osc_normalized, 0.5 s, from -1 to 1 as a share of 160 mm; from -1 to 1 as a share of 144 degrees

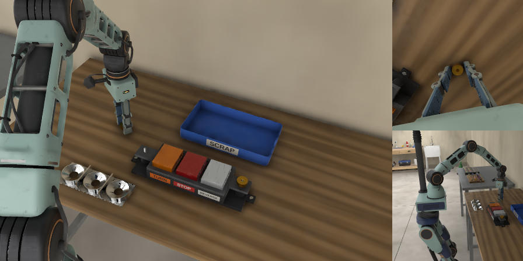R 584 183 882, 0 0 -100, 60 80 0, 38. Base. Camera -139 -317 1660, 69 25 -68, 38 -93 4

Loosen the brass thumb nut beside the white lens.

[-0.003, -0.036, 0.452, -0.001, 0.001, -0.174, 0.45, 0.000, 0.000, 0.000]
